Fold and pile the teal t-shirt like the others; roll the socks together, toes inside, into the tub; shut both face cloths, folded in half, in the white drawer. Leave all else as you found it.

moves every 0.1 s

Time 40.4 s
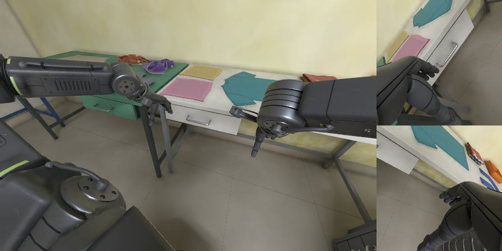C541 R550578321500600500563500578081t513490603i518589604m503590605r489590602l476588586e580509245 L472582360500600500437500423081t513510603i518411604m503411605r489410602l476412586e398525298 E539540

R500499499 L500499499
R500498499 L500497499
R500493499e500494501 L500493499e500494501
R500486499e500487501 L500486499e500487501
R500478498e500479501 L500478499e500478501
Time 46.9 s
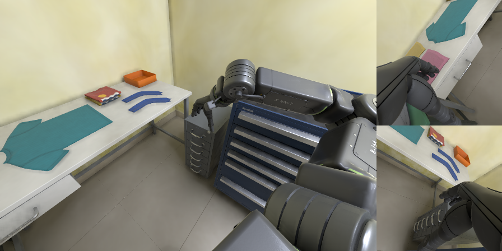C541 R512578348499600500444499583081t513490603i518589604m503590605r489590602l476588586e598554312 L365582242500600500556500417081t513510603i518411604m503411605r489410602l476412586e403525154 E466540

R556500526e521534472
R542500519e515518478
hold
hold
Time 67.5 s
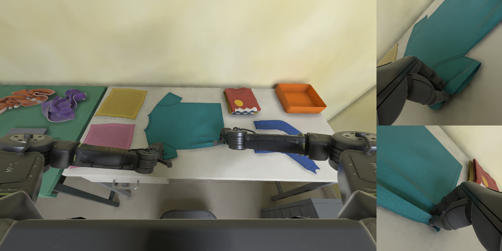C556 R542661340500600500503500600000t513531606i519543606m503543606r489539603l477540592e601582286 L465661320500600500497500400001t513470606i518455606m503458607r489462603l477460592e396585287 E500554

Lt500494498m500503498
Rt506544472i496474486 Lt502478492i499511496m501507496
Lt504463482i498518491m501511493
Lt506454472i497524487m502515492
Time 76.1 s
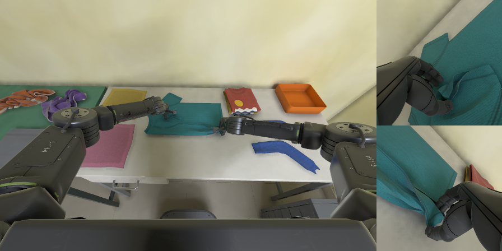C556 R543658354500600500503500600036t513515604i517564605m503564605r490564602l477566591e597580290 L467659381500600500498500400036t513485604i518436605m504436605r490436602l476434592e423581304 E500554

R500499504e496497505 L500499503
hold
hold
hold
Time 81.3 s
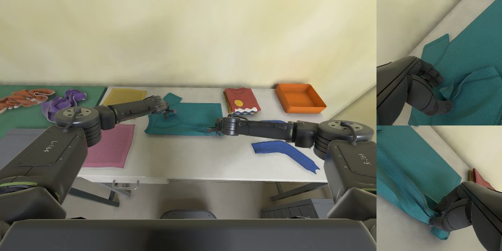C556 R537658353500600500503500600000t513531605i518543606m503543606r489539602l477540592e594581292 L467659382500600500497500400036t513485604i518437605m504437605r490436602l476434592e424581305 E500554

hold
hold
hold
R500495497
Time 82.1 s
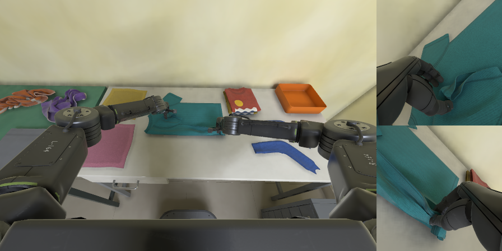C556 R537654351500600500503500600000t513532605i518544606m505543606r489539602l477540592e596579292 L467659382500600500497500400036t513485604i518437605m504437605r490436602l476434592e424581305 E500554

R501486493
R502486493e505491500
R502487492
R502488491
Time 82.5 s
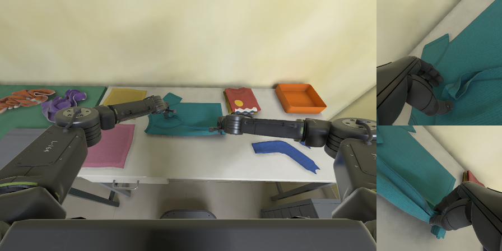C556 R537650349500600500503500600000t513532605i518544606m505543606r489539602l477540592e598577291 L467659382500600500497500400036t513485604i518437605m504437605r490436602l476434592e424581305 E500554

R503488492
R502491494
R501495496
hold
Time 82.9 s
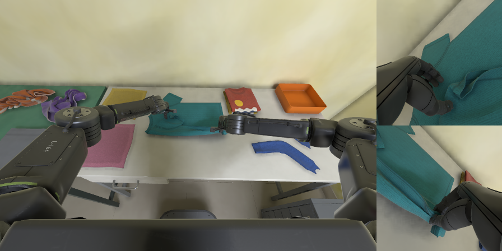C556 R538647347500600500503500600000t513532605i518544606m505543606r489539602l477540592e600575290 L467659382500600500498500400036t513485604i518437605m504437605r490436602l476434592e424581305 E500554

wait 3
R498502498
R496504498
R494506497
R494507498
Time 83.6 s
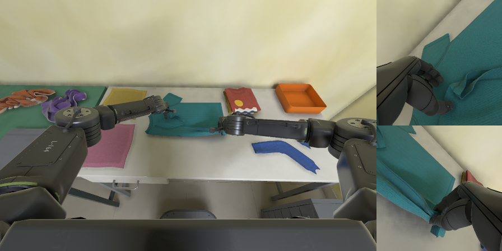C556 R537648347500600500503500600000t513532605i518544606m505543606r489539602l477540592e599576290 L467659382500600500497500400036t513485604i518437605m504437605r490436602l476434592e424581305 E500554

R494506501
R496506506
R497505509
R497505510
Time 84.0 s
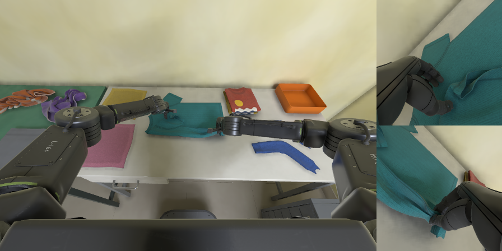C556 R536650348500600500503500600000t513532605i518544606m505543606r489539602l477540592e597577291 L467659382500600500498500400036t513485604i518437605m504437605r490436602l476434592e424581305 E500554

R497505510
R498505511
R498507511
R498508511
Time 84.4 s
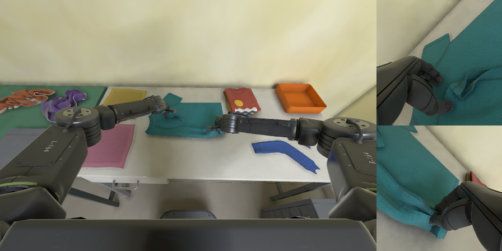C556 R535652352500600500503500600000t513532605i518544606m505543606r489539602l477540592e595578293 L467659382500600500497500400036t513485604i518437605m504437605r490436602l476434592e424581305 E500554

R499509511
R499508512
R499508512
R499508511e489502507
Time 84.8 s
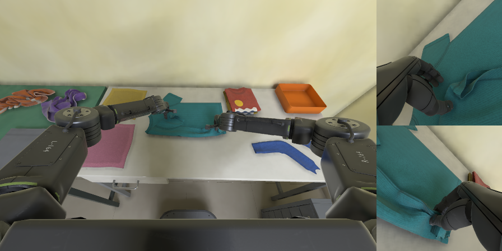C556 R535656356500600499503501600000t513532605i518544606m505543606r489539602l477540592e592580294 L467659382500600500498500400036t513485604i518437605m504437605r490436602l476434592e424581305 E500554

R499505508
R500502504
hold
hold
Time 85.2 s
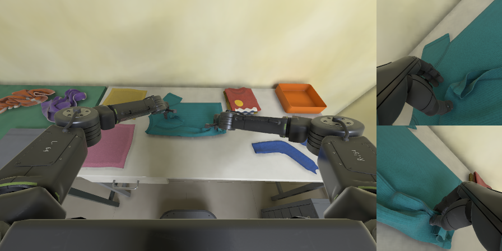C556 R535657358500600500503500600000t513532605i518544606m505543606r489539602l477540592e590580295 L467658382500600500497500400036t513485604i518437605m504437605r490436602l476434592e424581305 E500554

hold
R500500500t505540475i497476488m499488493l500501500 L504500496502500500500
R500500502t503527486i499487494m499496496r499507501l498505501 L509499493505500500500
R499499503t500502497i500505499m498510499r499517501l498518502 L513499491507500500500e500502499
R499499503t499485499i499517500m499518499r500522500l500523500 L514498492508500500500
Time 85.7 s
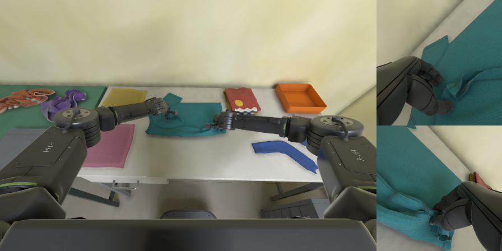C556 R535657359500600500503500600000t513533604i520545606m504546605r489545603l475545593e590580296 L469659380500600504498504400036t513485604i518437605m504437605r490436602l476434592e423582304 E500554

R500499503t499481499i499520499m499517499r500516500l501518500 L512498499510501500500
R500499504t500480501i498518499m500513500r501508499l501508499 L509498506512501499500
R500499504t500491500i499507499m500505500r501505499l501505499 L505498512510500499500
R499499504t500498501 L501499515
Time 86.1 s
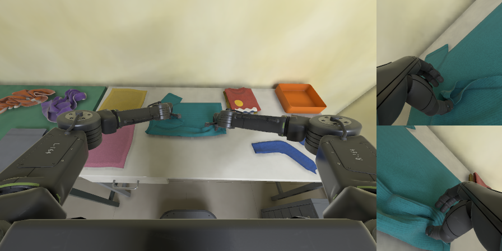C556 R535657361500600500503500600037t513514604i517565605m503564605r489561602l476562592e589580296 L473658382501599516497516401036t513485604i518437605m504437605r490436602l476434592e424584304 E500554

R500499503t500501500r500503500 L499499516504500500500
R500499503 L498499516
R500499503 L498499515502500500500
R500499503 L498499516502500500500
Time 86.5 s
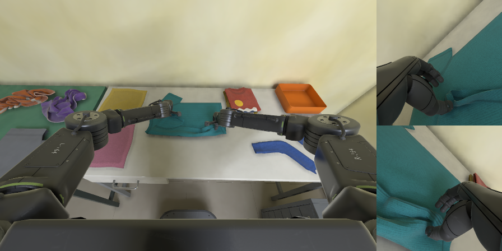C556 R535657362500600500503500600036t513515604i517564605m503563605r489563602l477565592e589580297 L472658387501598519497519402036t513485604i518437605m504437605r490436602l476434592e429584304 E500554

R500499502 L498499516
L498498515502500500500
R500500500 L498493511
L497488506
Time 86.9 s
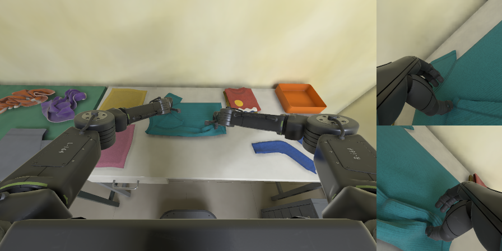C556 R535657363500600500503500600036t513515604i517564605m503563605r489563602l477565592e588580297 L472658393501598520497520402036t513485604i518437605m504437605r490436602l476434592e433585305 E500554

L496483503
L496482501
L496481501
L496482501e494488504
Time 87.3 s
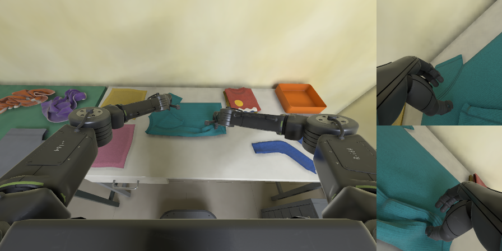C556 R535657363500600500503500600036t513515604i517564605m503563605r489563602l477565592e588580297 L471653394501598521497521402036t513485604i518437605m504437605r490436602l476434592e431582306 E500554

R500499499
L499493499
hold
hold
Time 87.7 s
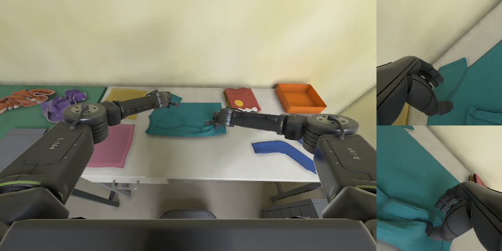C556 R535657363500600500503500600036t513515604i517564605m503563605r489563602l477565592e588580297 L470649395501598521497521402036t513485604i518437605m504437605r490436602l476434592e429579306 E500554

hold
R501502502
R502504506
R503504509
R503502510
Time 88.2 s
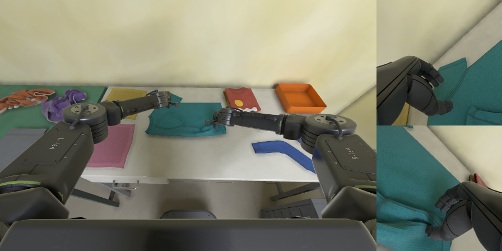C556 R535658365500600499503501600036t513515604i517564605m503563605r489563602l477565592e587581297 L470649395501598521497521402036t513485604i518437605m504437605r490436602l476434592e429579306 E500554

R503500511
R504500512
R503500512
R504500512
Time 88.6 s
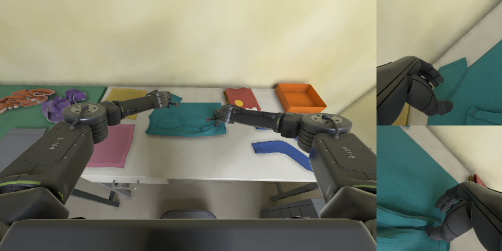C556 R537659369500600499503501600036t513515604i517564605m503563605r489563602l477565592e585581298 L470649395501598521497521402036t513485604i518437605m504437605r490436602l476434592e429579306 E500554

R504499512
R504499512
R504499513
R504499513
